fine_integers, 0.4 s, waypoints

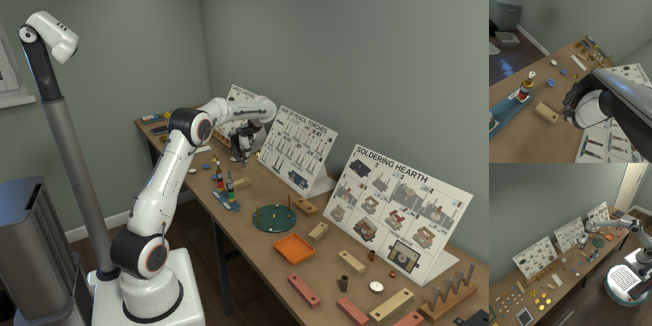R 507 547 133, 2 2 -100, -35 94 1, 11, tips 21 51 176, 34 83 178, 9 83 178, -14 58 82, -31 59 74. Base. Camera 153 -734 827, 24 85 -48, 95 -30 -7
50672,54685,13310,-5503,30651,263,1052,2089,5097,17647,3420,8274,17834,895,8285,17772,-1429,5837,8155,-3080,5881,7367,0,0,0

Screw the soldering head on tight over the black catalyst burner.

45309,46960,19466,-10454,29563,10,0,2108,5856,17390,3273,7966,17732,883,7906,17600,-1510,6159,7868,-3030,5883,7314,17,-15,-1
